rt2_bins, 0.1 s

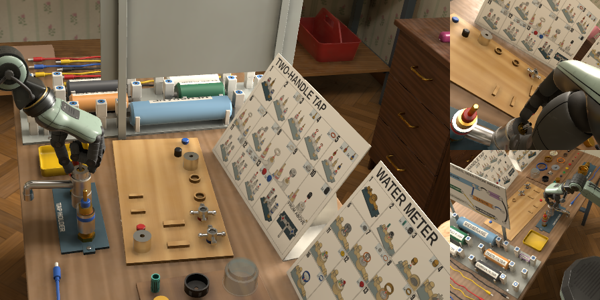R 456 142 134, 0 0 -100, 100 7 0, 13, tips 19 33 149, 20 79 150, 8 53 82, -13 49 74. Base. Camera 619 -978 929, 10 83 -55, 99 -6 9

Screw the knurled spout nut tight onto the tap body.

0 128 128 128 128 128 115 255 128 128 128 128 128 128 128 128 128 128 128 128 128 128 128
